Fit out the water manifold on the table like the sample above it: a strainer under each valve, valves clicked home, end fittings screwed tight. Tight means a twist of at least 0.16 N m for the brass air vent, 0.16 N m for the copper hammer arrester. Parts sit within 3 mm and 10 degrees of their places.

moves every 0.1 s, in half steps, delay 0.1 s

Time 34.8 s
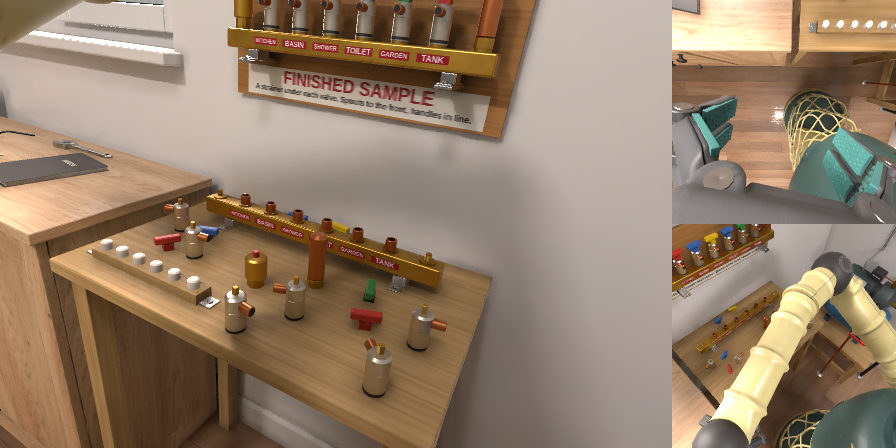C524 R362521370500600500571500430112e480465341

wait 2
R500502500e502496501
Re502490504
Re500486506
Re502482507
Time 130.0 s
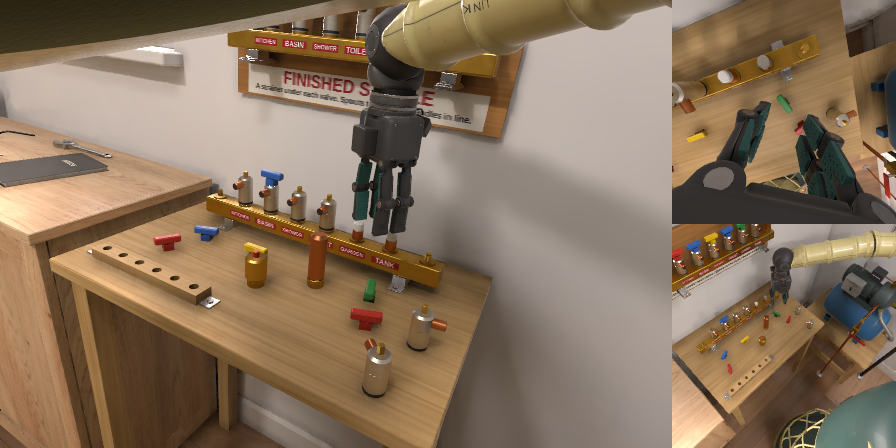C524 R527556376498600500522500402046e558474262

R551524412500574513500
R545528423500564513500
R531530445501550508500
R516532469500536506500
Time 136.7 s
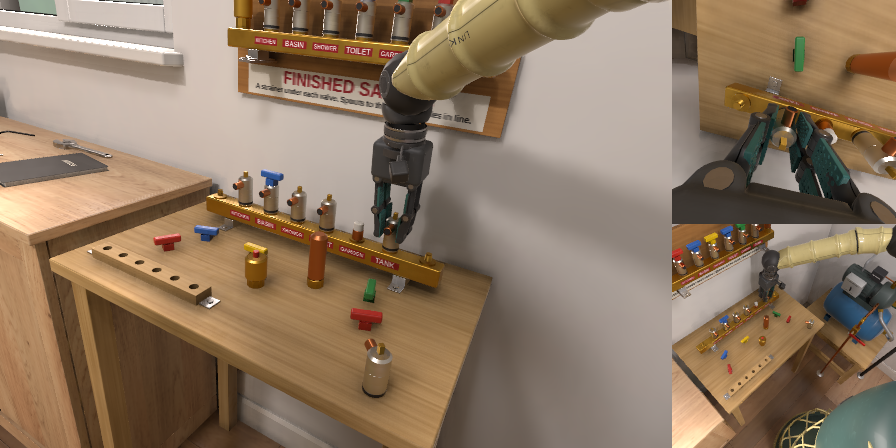C524 R532566403506599511412500547026e549467285

hold
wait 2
R497498500499500502514
hold
R498498499
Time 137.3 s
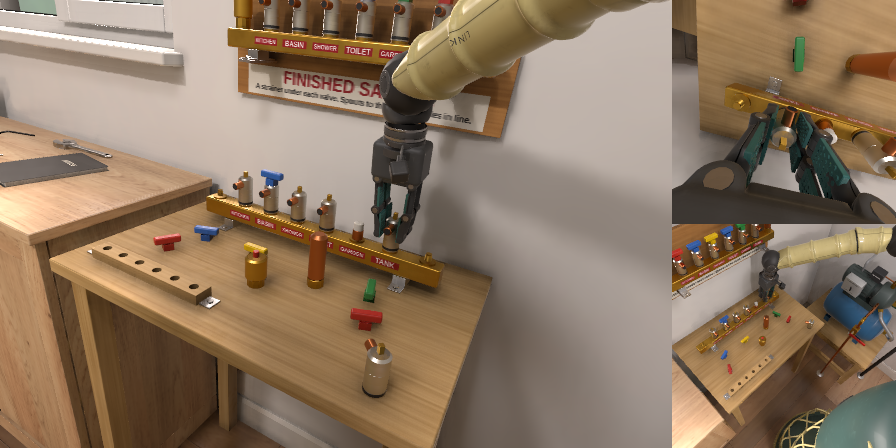C524 R532566403505599511412500547041e549467286

hold
R500498500
R500486500
R498472499
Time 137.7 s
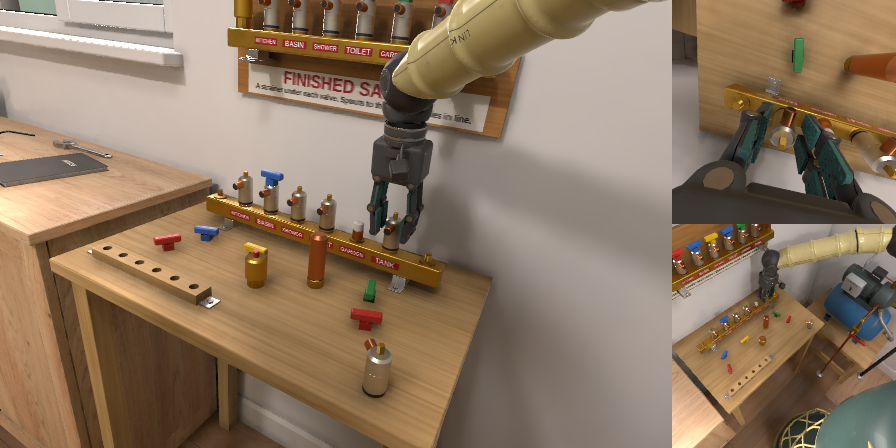C524 R532565403505599511412500547041e549466285

R498460496
R498454487500496500500
R494462461496488502500
R487478429492478503500
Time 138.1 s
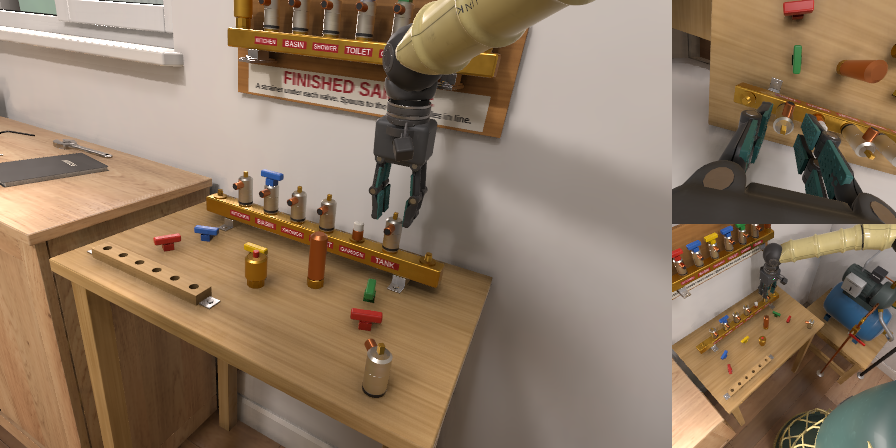C524 R531556396504599509409500541041e549462280

R481492405490470505500
R480498391489464504500
R478504384487460502500
R477510383485460503506e521508420
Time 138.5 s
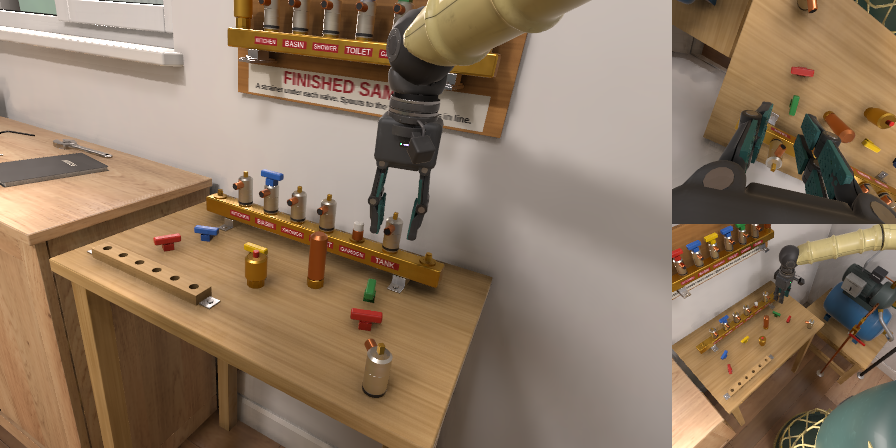C524 R527555375501600503402501518041e554460262

R478512384485460503500
R480516385485460503500
R480520388486462501500
R481526397487466500500
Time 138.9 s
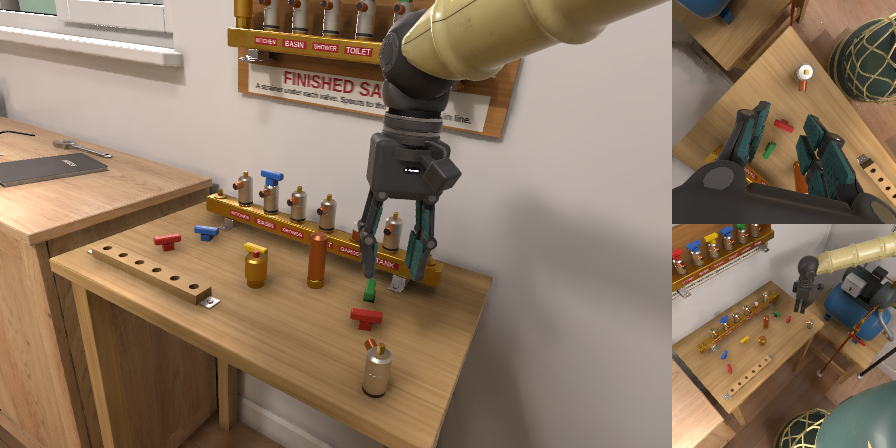C524 R522559347502600493401500485047e557462245

R485530419488474498500
R491534445490484499500
R495528472494492500500
R499518492
